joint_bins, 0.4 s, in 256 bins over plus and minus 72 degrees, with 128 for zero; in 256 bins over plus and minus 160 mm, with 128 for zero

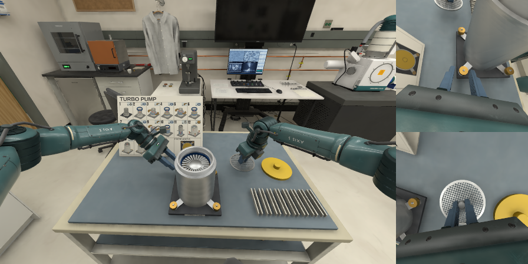R joints 85 18 -101 62 -89 61 3, 616 -80 78, 20 18 -96, 66 -75 0, 15. L joints 82 48 -106 71 -39 59 -91, 532 203 85, -1 -71 -71, -100 3 -1, 34. Torso joints 462. Base. Head 11 34. Camera 116 18 548, 81 16 -57, 20 -98 0

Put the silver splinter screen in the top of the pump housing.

142 130 134 140 134 143 131 0 128 128 128 128 128 128 128 78 128 128 128 128 128 128
